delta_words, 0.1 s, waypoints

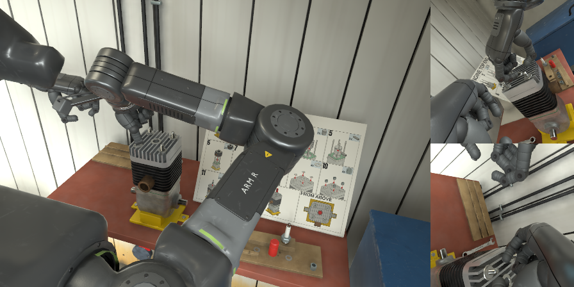R -156 383 640, 30 95 10, -31 0 95, 11, tips 18 28 107, 18 66 108, 7 43 74, -10 41 64, -22 40 57. L -297 371 696, 38 93 0, -93 38 -2, 17, tips 17 -24 106, 17 -69 108, 6 -43 74, -10 -41 66, -22 -39 60. Base. Camera 633, 3 52 85, 100 -5 0

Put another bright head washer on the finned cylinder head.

R up 15 tipaway 0 open 1t500500500i500500500m500501499r500500501l500500501 L left 1 tipaway 0 close 1t500500500i500500500m500500500r500501500l501500500 B500500499
